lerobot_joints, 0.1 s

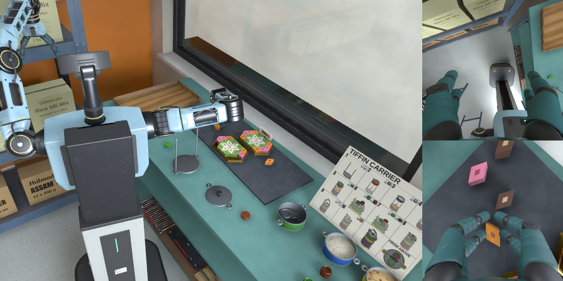R joints 48 105 -71 96 -92 49 -61, 386 -618 39, 30 -18 -94, -53 -85 0, 5, tips 19 -11 129, 19 10 129, -19 19 131, -19 -19 131. L joints 143 9 -134 42 -33 111 -67, 511 164 439, 0 0 -100, 0 -100 0, 112, tips 19 66 131, 19 -66 131, -19 -66 131, -19 66 131. Torso joints 632. Base. Camera -946 9 1083, 71 -32 -62, -35 -93 8
{"right_j1.pos": 48.2, "right_j2.pos": 105.0, "right_j3.pos": -70.5, "right_j4.pos": 96.3, "right_j5.pos": -92.0, "right_j6.pos": 49.4, "right_j7.pos": -61.3, "right_grip.pos": 5, "right_thumb_x.pos": 18.6, "right_thumb_y.pos": -11.2, "right_thumb_z.pos": 129.5, "right_index_x.pos": 18.6, "right_index_y.pos": 10.2, "right_index_z.pos": 128.7, "right_middle_x.pos": -18.6, "right_middle_y.pos": 19.2, "right_middle_z.pos": 131.2, "right_ring_x.pos": -18.6, "right_ring_y.pos": -18.6, "right_ring_z.pos": 131.2, "left_j1.pos": 143.2, "left_j2.pos": 8.8, "left_j3.pos": -134.4, "left_j4.pos": 42.3, "left_j5.pos": -33.4, "left_j6.pos": 111.2, "left_j7.pos": -67.2, "left_grip.pos": 100, "left_thumb_x.pos": 18.6, "left_thumb_y.pos": 66.1, "left_thumb_z.pos": 131.0, "left_index_x.pos": 18.6, "left_index_y.pos": -66.1, "left_index_z.pos": 131.0, "left_middle_x.pos": -18.6, "left_middle_y.pos": -66.1, "left_middle_z.pos": 131.0, "left_ring_x.pos": -18.6, "left_ring_y.pos": 66.1, "left_ring_z.pos": 131.0, "t1.pos": 632.4, "forward.pos": 0.0, "left.pos": 0.0, "turn_left.pos": 0.0}

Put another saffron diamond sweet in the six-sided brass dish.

{"right_j1.pos": 48.7, "right_j2.pos": 106.1, "right_j3.pos": -69.1, "right_j4.pos": 97.3, "right_j5.pos": -91.9, "right_j6.pos": 51.6, "right_j7.pos": -59.8, "right_grip.pos": 0, "right_thumb_x.pos": 18.6, "right_thumb_y.pos": -8.3, "right_thumb_z.pos": 128.2, "right_index_x.pos": 18.6, "right_index_y.pos": 3.8, "right_index_z.pos": 126.6, "right_middle_x.pos": -18.6, "right_middle_y.pos": 7.1, "right_middle_z.pos": 126.9, "right_ring_x.pos": -18.6, "right_ring_y.pos": -5.2, "right_ring_z.pos": 126.5, "left_j1.pos": 143.2, "left_j2.pos": 8.9, "left_j3.pos": -134.4, "left_j4.pos": 42.4, "left_j5.pos": -33.4, "left_j6.pos": 111.2, "left_j7.pos": -67.1, "left_grip.pos": 100, "left_thumb_x.pos": 18.6, "left_thumb_y.pos": 66.1, "left_thumb_z.pos": 131.0, "left_index_x.pos": 18.6, "left_index_y.pos": -66.1, "left_index_z.pos": 131.0, "left_middle_x.pos": -18.6, "left_middle_y.pos": -66.1, "left_middle_z.pos": 131.0, "left_ring_x.pos": -18.6, "left_ring_y.pos": 66.1, "left_ring_z.pos": 131.0, "t1.pos": 632.4, "forward.pos": 0.0, "left.pos": 0.0, "turn_left.pos": 0.0}
